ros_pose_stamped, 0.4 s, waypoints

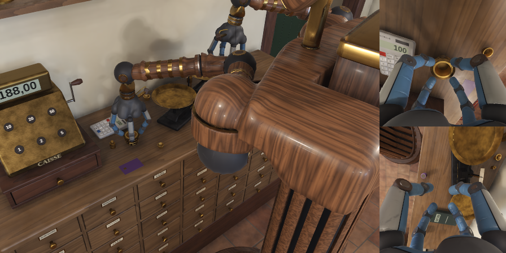R 514 -365 265, 8 14 -99, 77 -64 -3, 58, tips 0 -43 177, 34 0 177, 0 34 177, -34 0 177. L 663 54 59, 3 -1 -100, -61 -79 -1, 58, tips 0 39 179, 39 0 179, 0 -39 179, -39 0 178. Base. Camera -232 742 973, 50 -60 -62, -75 -66 2
right_pose: {position: {x: 0.5142, y: -0.3647, z: 0.2648}, orientation: {x: -0.904, y: -0.420, z: -0.068, w: 0.047}}
right_gripper: {position: 0.0575}
right_thumb: {thumb_x: 0.0000, thumb_y: -0.0435, thumb_z: 0.1775}
right_index: {index_x: 0.0336, index_y: 0.0000, index_z: 0.1769}
right_middle: {middle_x: 0.0000, middle_y: 0.0336, middle_z: 0.1769}
right_ring: {ring_x: -0.0339, ring_y: 0.0000, ring_z: 0.1769}
left_pose: {position: {x: 0.6631, y: 0.0537, z: 0.0586}, orientation: {x: 0.947, y: -0.322, z: 0.017, w: 0.001}}
left_gripper: {position: 0.0580}
left_thumb: {thumb_x: 0.0000, thumb_y: 0.0387, thumb_z: 0.1790}
left_index: {index_x: 0.0393, index_y: 0.0004, index_z: 0.1788}
left_middle: {middle_x: 0.0004, middle_y: -0.0389, middle_z: 0.1790}
left_ring: {ring_x: -0.0390, ring_y: 0.0001, ring_z: 0.1784}
base: {forward: 0.0000, left: 0.0000, turn_left: 0.000}

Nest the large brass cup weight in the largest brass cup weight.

right_pose: {position: {x: 0.5140, y: -0.3646, z: 0.2637}, orientation: {x: -0.904, y: -0.420, z: -0.069, w: 0.047}}
right_gripper: {position: 0.0566}
right_thumb: {thumb_x: 0.0000, thumb_y: -0.0400, thumb_z: 0.1788}
right_index: {index_x: 0.0354, index_y: 0.0000, index_z: 0.1774}
right_middle: {middle_x: 0.0000, middle_y: 0.0354, middle_z: 0.1774}
right_ring: {ring_x: -0.0356, ring_y: 0.0000, ring_z: 0.1774}
left_pose: {position: {x: 0.6631, y: 0.0539, z: 0.0597}, orientation: {x: 0.946, y: -0.322, z: 0.017, w: 0.002}}
left_gripper: {position: 0.0588}
left_thumb: {thumb_x: 0.0000, thumb_y: 0.0397, thumb_z: 0.1790}
left_index: {index_x: 0.0395, index_y: 0.0004, index_z: 0.1787}
left_middle: {middle_x: 0.0004, middle_y: -0.0387, middle_z: 0.1785}
left_ring: {ring_x: -0.0383, ring_y: 0.0000, ring_z: 0.1777}
